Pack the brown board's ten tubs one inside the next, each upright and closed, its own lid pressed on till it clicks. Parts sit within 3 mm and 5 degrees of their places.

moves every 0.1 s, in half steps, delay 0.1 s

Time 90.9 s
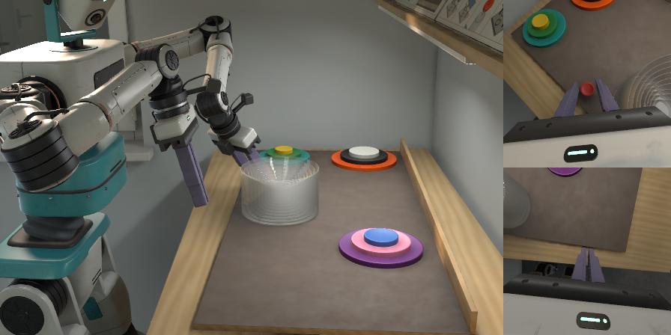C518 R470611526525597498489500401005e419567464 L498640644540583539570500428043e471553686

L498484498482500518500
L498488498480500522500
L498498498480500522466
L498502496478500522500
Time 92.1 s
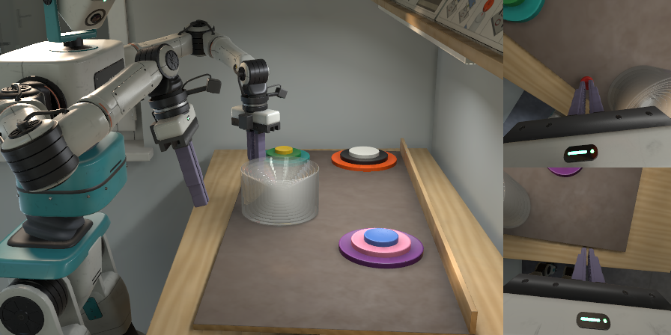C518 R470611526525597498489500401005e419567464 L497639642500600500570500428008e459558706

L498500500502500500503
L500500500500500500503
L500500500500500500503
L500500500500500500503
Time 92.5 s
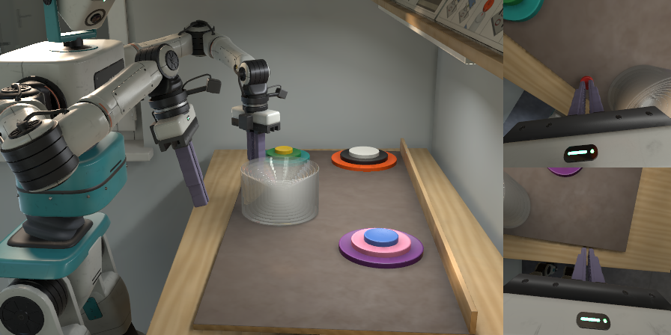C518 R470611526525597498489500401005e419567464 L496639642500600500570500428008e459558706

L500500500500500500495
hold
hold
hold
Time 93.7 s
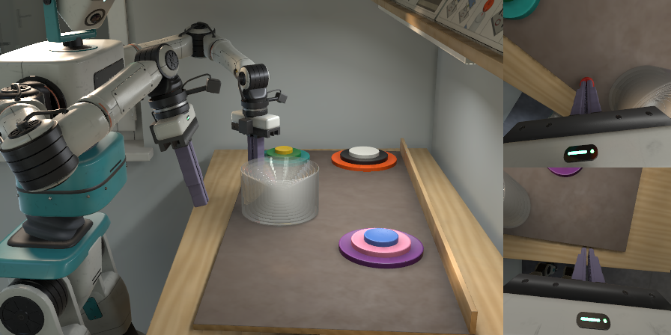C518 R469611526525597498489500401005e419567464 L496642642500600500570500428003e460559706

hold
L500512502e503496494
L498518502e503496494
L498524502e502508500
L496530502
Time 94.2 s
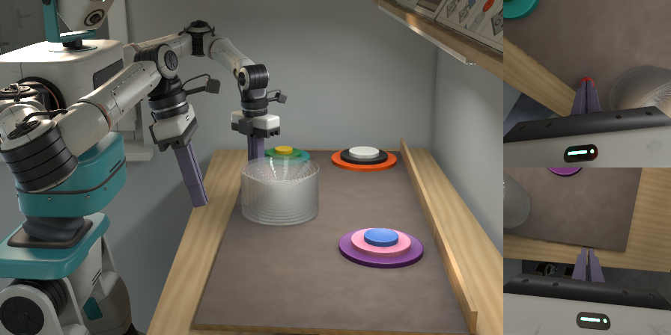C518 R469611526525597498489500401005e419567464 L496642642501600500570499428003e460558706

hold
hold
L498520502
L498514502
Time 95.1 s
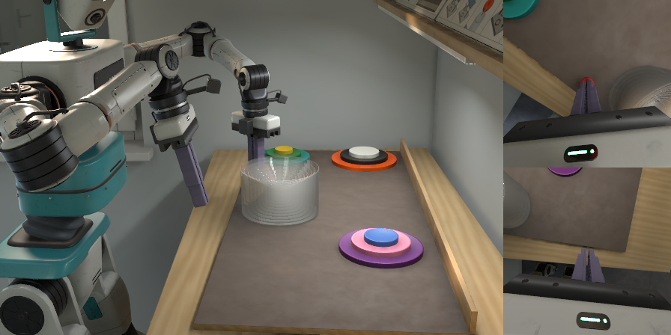C518 R469611526525597498489500401005e419567464 L496642642500600500570500428003e460559706

hold
L502490504509500493540
L505480506517500484540
L506482503518500480540
L507492505518500482540
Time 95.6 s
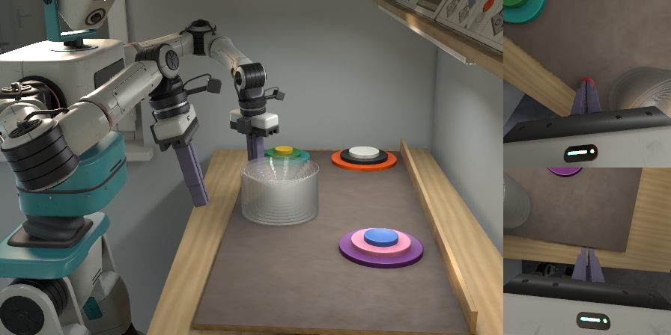C518 R470611526525597498489500401005e419567464 L497640643506600506570500428003e460557705

L507496505518500482540
L505500506516500482526
L502508502509500489500
L500516502
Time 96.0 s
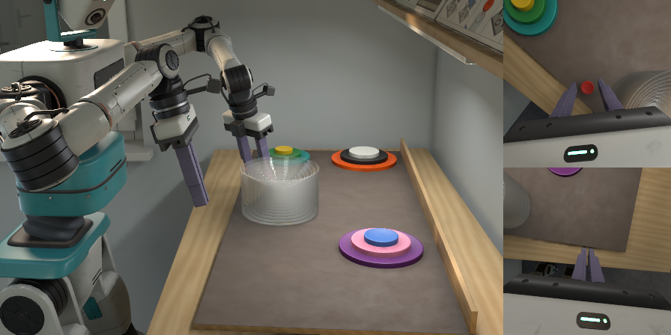C518 R470611526525597498489500401005e419567464 L498639644520596519570500428056e463554700

L500516500
L500512500
L500506500
hold
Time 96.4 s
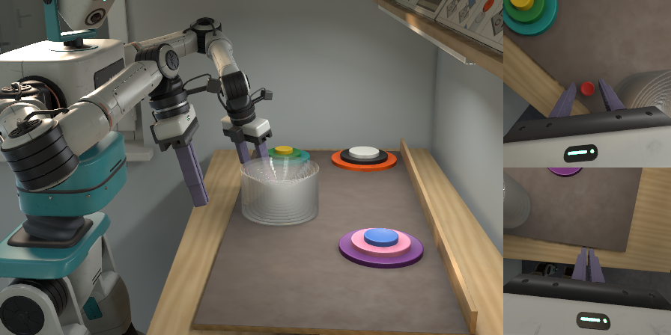C518 R470611526525597498489500401005e419567464 L498642644521596520570500428056e464555699

L500500500500500500473
hold
hold
hold
hold
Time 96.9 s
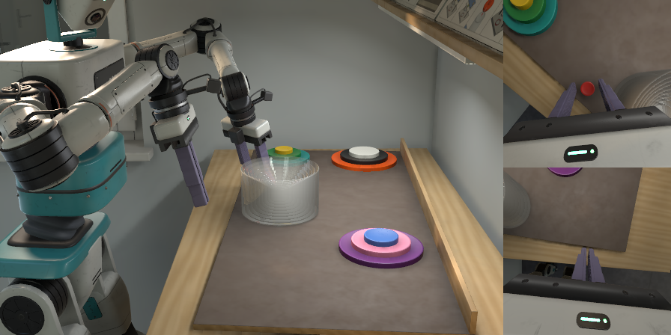C518 R470611526525597498489500401005e419567464 L498642644521596520570500428046e464556699

hold
L500496500
L502480498500502500492
L502458496500504500500
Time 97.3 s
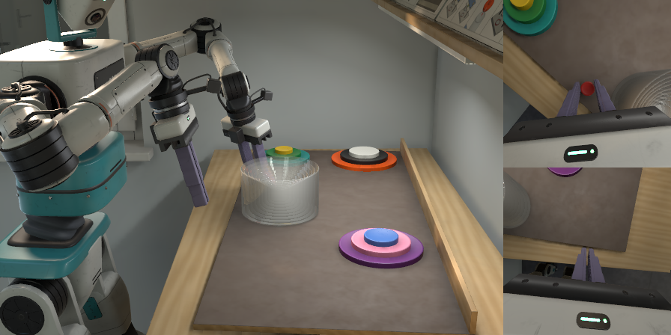C518 R470611526525597498489500401005e419567464 L498641644521596520570500428035e464555699

L503434490500508500500e492466497
L506418483500512500500e489456495
L508408479500516500500
L508408477500518500500
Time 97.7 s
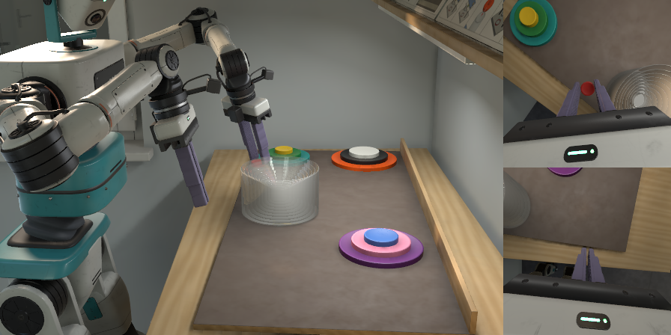C518 R469611526525597498489500401005e419567464 L499626641523596518564499423035e462549699

L509418471502524500500
L513432465502528500500
L516456460500532500500
L516480456500534500500
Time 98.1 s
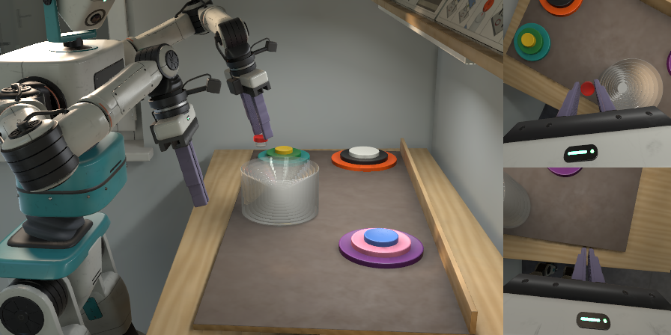C518 R470611526525597498489500401005e419567464 L502608634526596514548500412035e461542697

L516492454500534500500
L518496454500534500500
L516498454500536500500e510498481
L516498454498536500500e508498483
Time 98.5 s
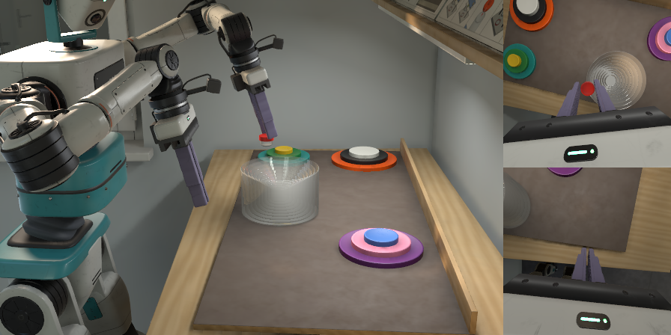C518 R470611526525597498489500401005e419567464 L505607624528596507523500403035e464541692

L516498456498536500500
L514500456500536500500
L514502454500534498500
L514504454500534498500
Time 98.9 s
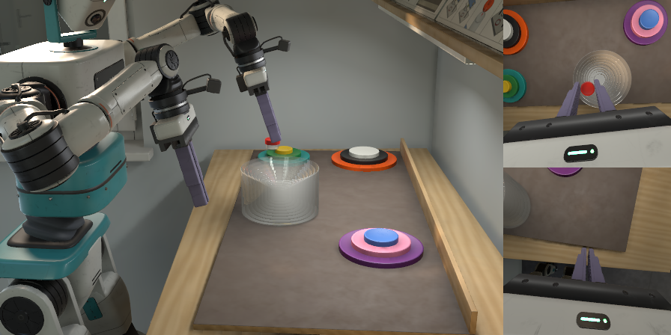C518 R470611526525597498489500401005e419567464 L509606614529596499495500400035e467541687

L514506456500534500500
L512514461500532500500
L509526471498524500500
L506532481498514500500
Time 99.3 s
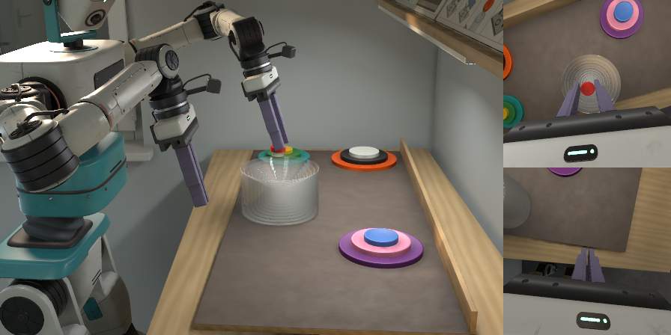C518 R470611526525597498489500401005e419567464 L511609605528596492471500404035e470544682

L501522492500506500500
L500508498500502498500
hold
hold
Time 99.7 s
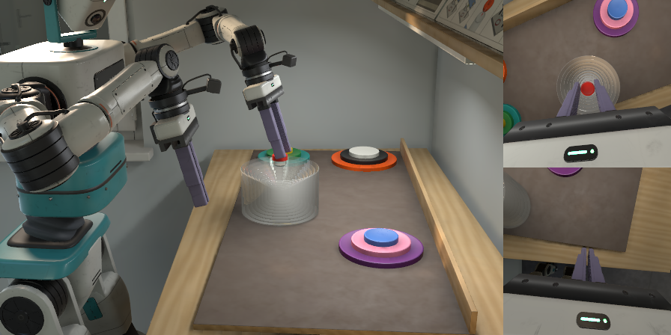C518 R470611526525597498489500401005e419567464 L512613603528595490466500406035e471547682

L500530502
L498560502
L498564502e506522501
L498552500
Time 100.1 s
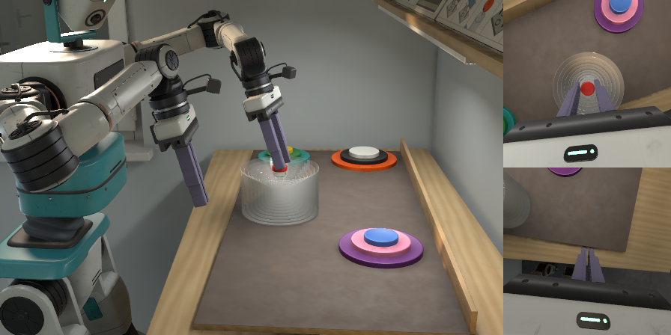C518 R470611526525597498489500401005e419567464 L512621603528596490466500406035e472550682

L498540498
L500530500500500500510
L500514500500500500508
L500504500
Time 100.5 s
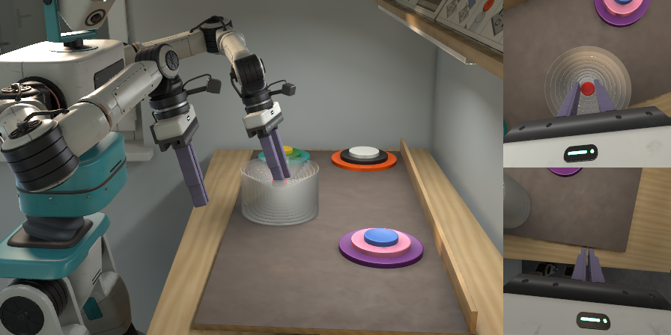C518 R470611526525597498489500401005e419567464 L512629603528596490466500406035e473553682

hold
hold
hold
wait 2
L500478500
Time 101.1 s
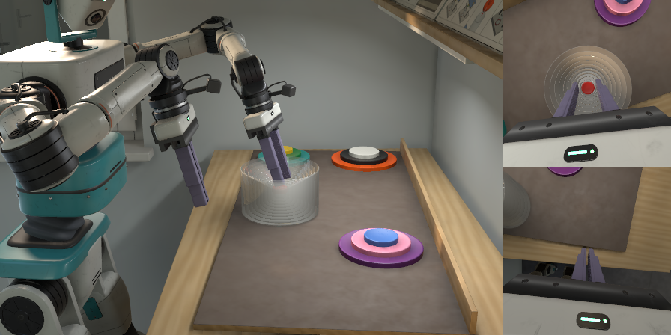C518 R470611526525597498489500401005e419567464 L511629603528596490466500406043e473553682

L500454502
L501436512500498500500
L503430530500496500500
L506446560500490500500
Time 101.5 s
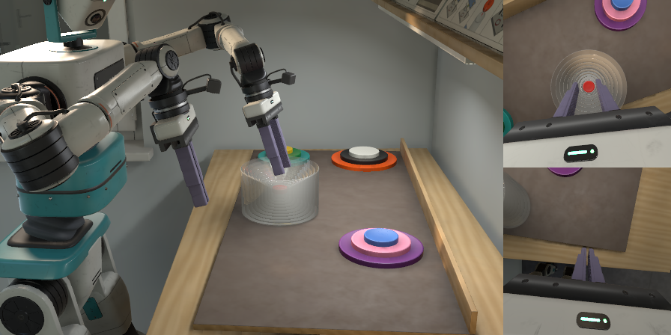C518 R470611526525597498489500401005e419567464 L512621605528595490467500406043e472550683

L507470588500486500530
L508482600500484498500e459496570
L510486602500482498500
L510490602502482500500
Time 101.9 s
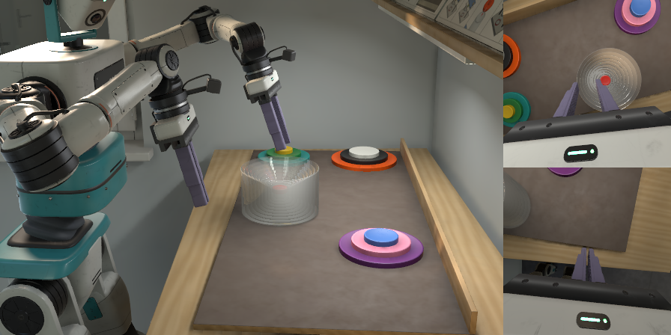C518 R470611526525597498489500401005e419567464 L513612622530595492476500403048e464547696

L508494602502482500500
L510498602500484498500
L508506602500484498500
L508512602502482500500
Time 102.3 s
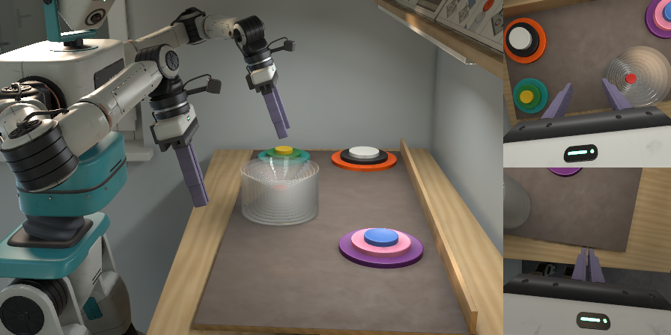C518 R470611526525597498489500401005e419567464 L515610644532595496489500401073e453551710

L510516600502482500500e452516541
L508520600502482500500
R500500500 L508520600502484498500
L508522600500484498500
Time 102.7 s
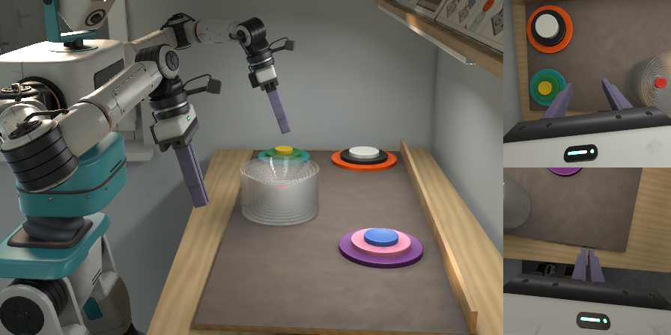C518 R470611526525597498489500401005e419567464 L517614667532595501503500400073e443556720

L508526600500482498500
L508528598502482498500
L509528596502484498500
L509532592500484500500
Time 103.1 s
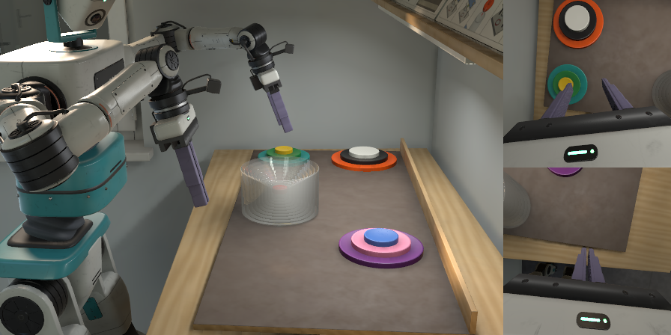C518 R470611526525597498489500401005e419567464 L518619689533594505515500401073e433562726

L506536584500486500500
L504538558502490498500
L503538530
L501524510
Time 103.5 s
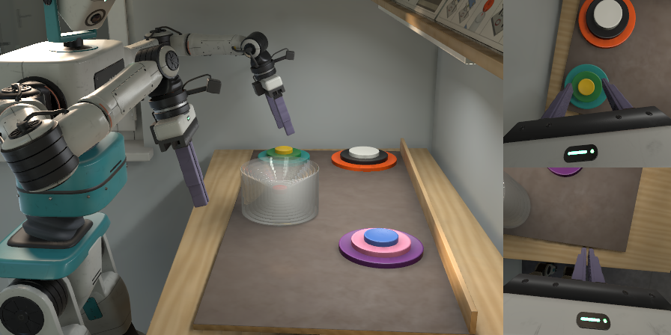C518 R470611526525597498489500401005e419567464 L520627706533594508525500403073e428565728

L500508502
hold
hold
L500524496
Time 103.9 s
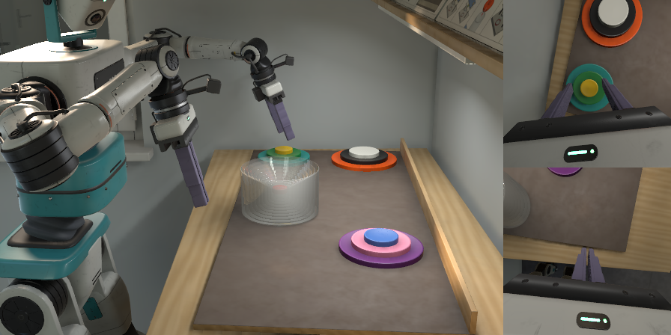C518 R469611526525597498489500401005e419567464 L520630708533594509525500403073e427566729

L499546494
L502546496
L502532498
L500516500
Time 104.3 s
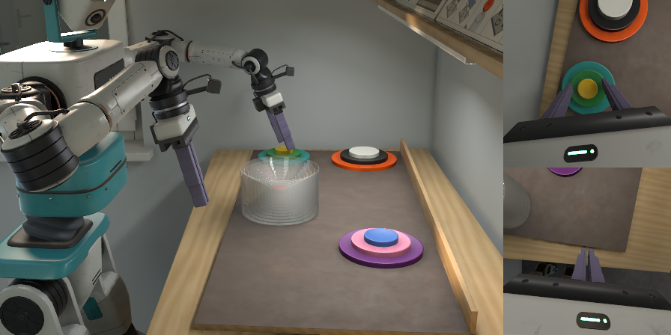C518 R470611526525597498489500401005e419567464 L520639707533594509525500403073e428567728

hold
hold
L500500500500500500473
hold
hold
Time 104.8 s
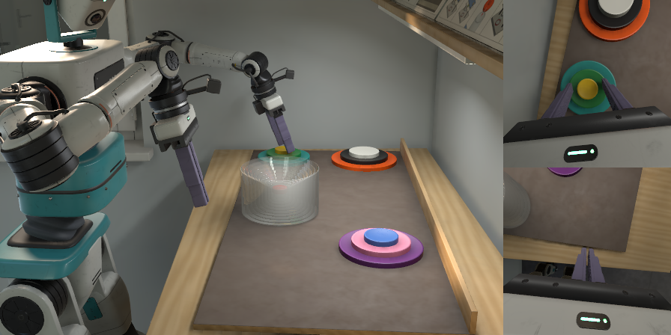C518 R470611526525597498489500401005e419567464 L520640707533594509526500403073e428567728

hold
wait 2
L500496498500500500492
L499480492e500490498
L498464482500502500500
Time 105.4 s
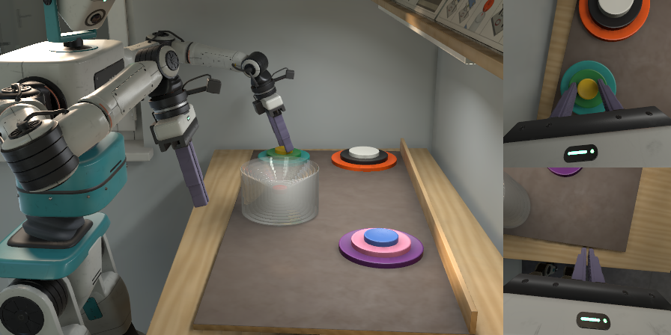C518 R470611526525597498489500401005e419567464 L520640707533594509526500403052e428567728

L496456458500508500500
L496454436500512500500
L494456422500514502500
L494458414500514502500
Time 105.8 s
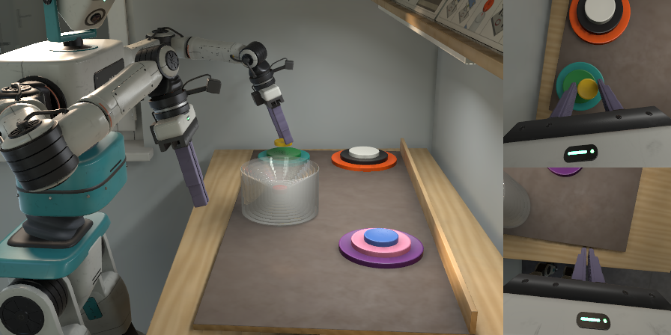C518 R469611526525597498489500401005e419567464 L519631698534594507520500402052e429565728

L493460410498514500500
L493462410498514500500e534476481
L493464410500516500500e538470476
L493466410500516500500e540474474
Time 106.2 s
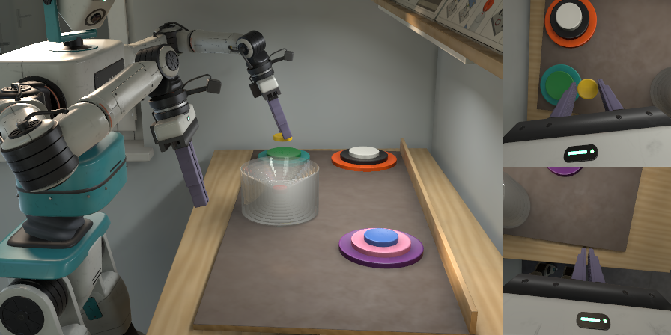C518 R469611526525597498489500401005e419567464 L518622679534594503510500400052e437561724

L493466410498516500500e541474470
L493468408498516500500e543472466
L493470406500516500500e544472461
L491472408500516500500e542470458
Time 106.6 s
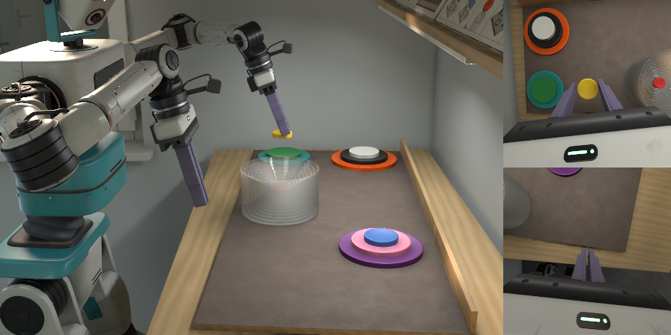C518 R470611526525597497489500401005e419567464 L516614659534594499498500400052e446554717

L491476408498514500500e542474454
L493480406498516500500e543478450
L493492404500516500500e545482445
L493500404500516500500e543484444
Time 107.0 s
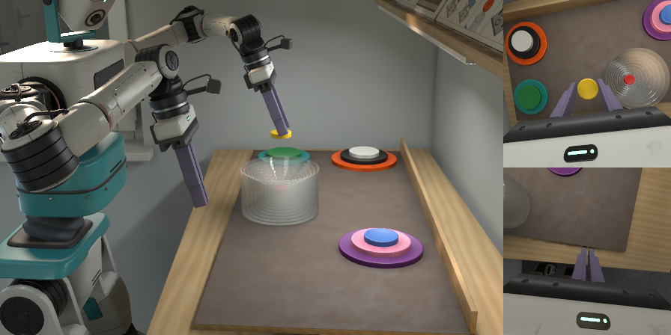C518 R469611526525597498489500401005e419567464 L514608638534594495486500401052e456548707

L493502404498516500500e540488440
L493504404498516500500e538490438
L493512408498516500500e534494438
L494518416498514500500
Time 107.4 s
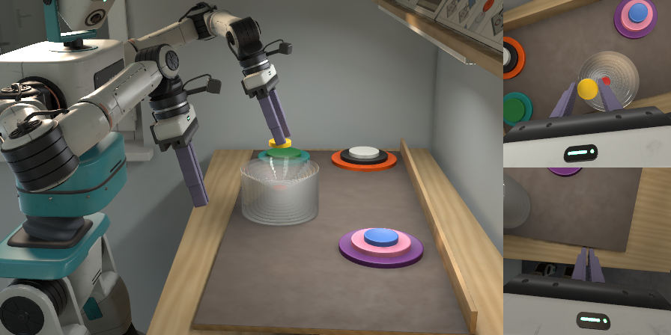C518 R470611526525597497489500401005e419567464 L513609616533594492474500403052e465545693

L495528444500510498500
L497534472500506498500
L499524490
hold
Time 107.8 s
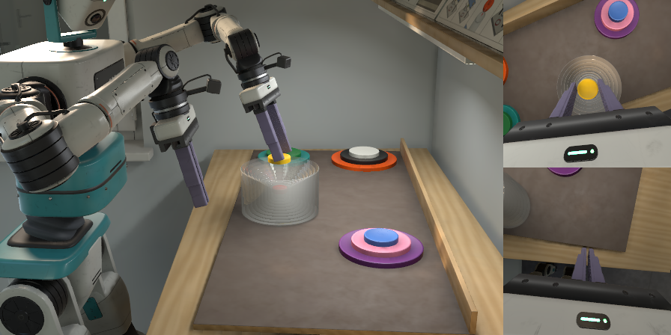C518 R470611526525597498489500401005e419567464 L512615603533594489466501406052e470546683

hold
hold
L500522500
L500542500
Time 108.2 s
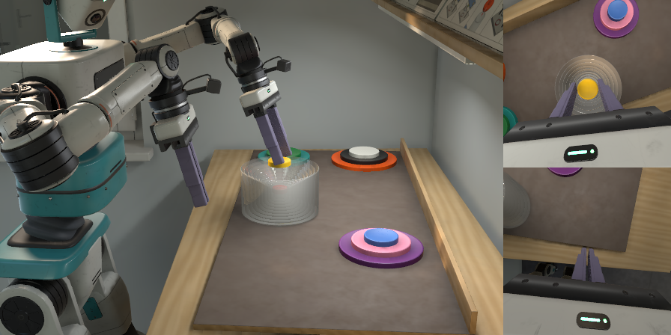C518 R470611526525597498489500401005e419567464 L512616603533594488466500406052e471547683

L500546500
L498540502
L498530500
L500520500500500500510
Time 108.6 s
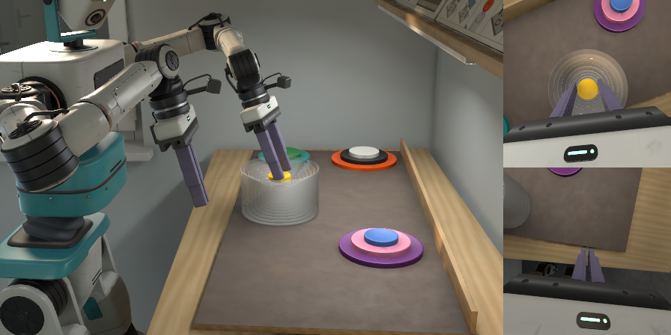C518 R470611526525597498489500401005e419567464 L511626603532594489466500406052e472551683

L500510500500500500508
hold
hold
L500498500500500502460
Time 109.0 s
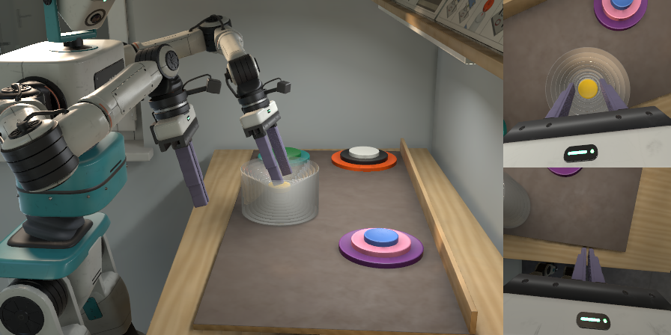C518 R470611526525597498489500401005e419567464 L511628603532594489466500406062e472553683

L500496502503500510460
L496494502506500518472
L494496501508500521500
L494500501508500521500
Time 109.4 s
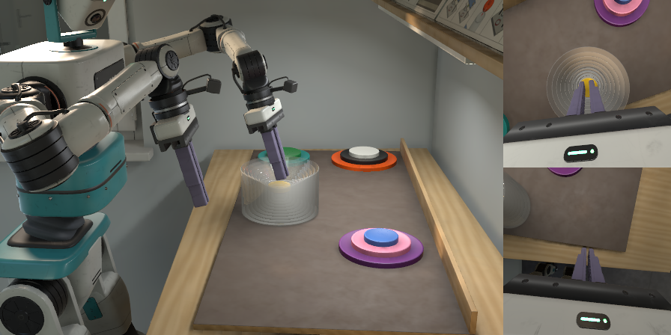C518 R470611526525597498489500401005e419567464 L511627604524597491466500406011e473552682

L494504503508500521500
L494504503508500521500
L494502501508500521500
L496502500506500520500
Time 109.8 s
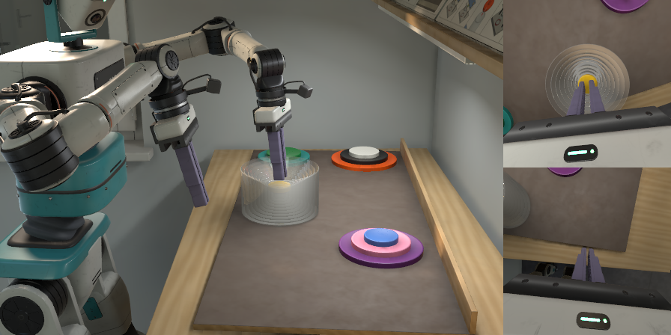C518 R470611526525597498489500401005e419567464 L510627604507600497466500406011e475553675

L498512500503500512500
L498522500
L500520502
L502514502
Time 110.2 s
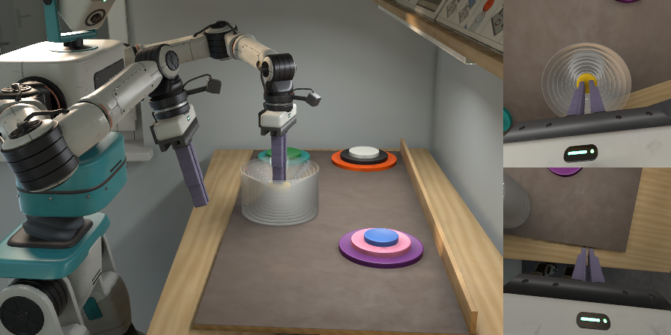C518 R470611526525597498489500401005e419567464 L509630604500600500466500406011e477555671

L500508500
hold
hold
L500510500
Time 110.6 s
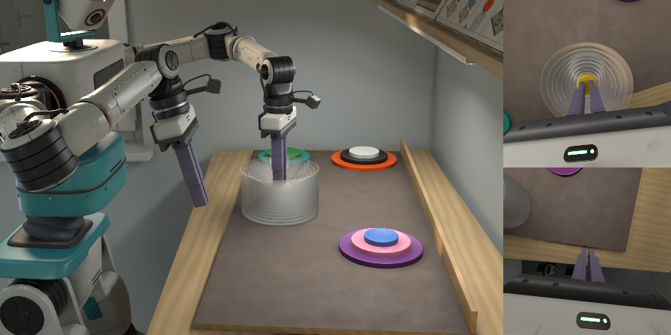C518 R469611526525597498489500401005e419567464 L509631604500600500466500406011e477556672

L498516500
L498520502
L498526502
hold
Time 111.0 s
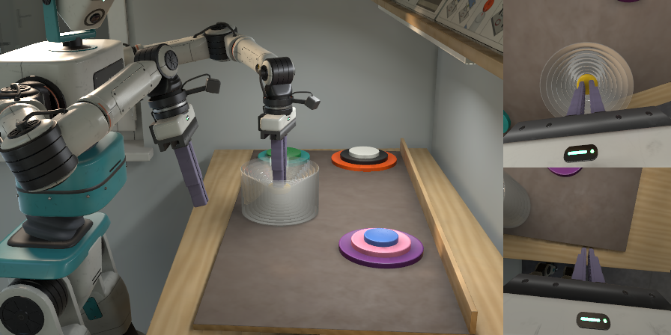C518 R469611526525597498489500401005e419567464 L509632604501600499466500406011e477557672

hold
L498516502
L498508502
L500504502
L500500502
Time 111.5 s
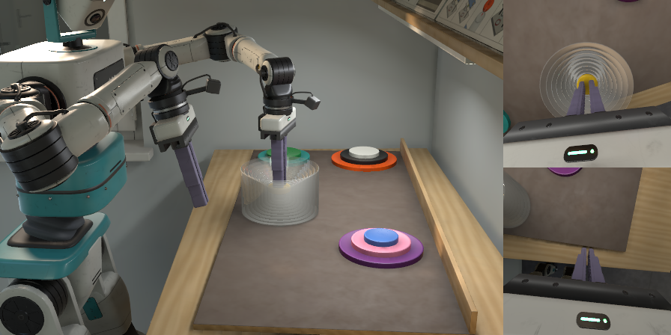C518 R469612526525597498489500401005e419567464 L509632604500600499466500406011e477557672

hold
hold
R512482503500500500540 L500486500e498484498
R529468507500500498540 L500470500
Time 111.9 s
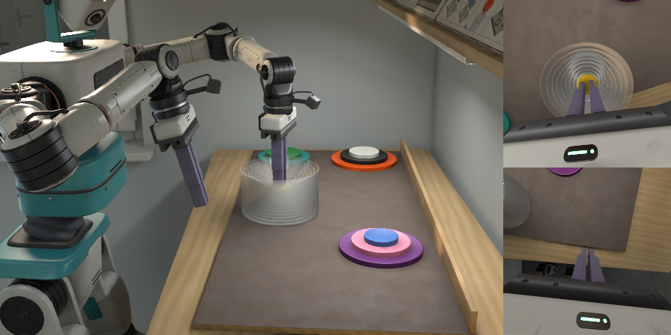C518 R470611526525597498489500401005e419567464 L509631604500600500466500406011e477557672

R556478515500498496540 L500458500
R582494520499496494540 L502450504
R597504525499496492540 L516440519502496496500
R601508526499496490540e554498537 L532438539501492492500
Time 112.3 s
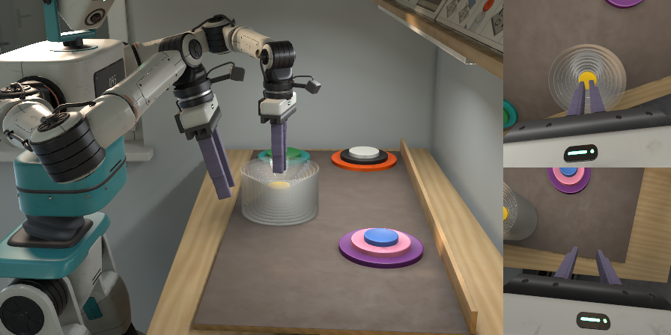C518 R484607530528596498491500400045e428566469 L510621605501600500467500406011e476552672

R601512526499496490540 L546452562499488488500
R603512526499496490526 L560472579499486486540
R603516526499496490500 L567484586500484484540
R601518524501496490500 L567488588500484484540e481496548
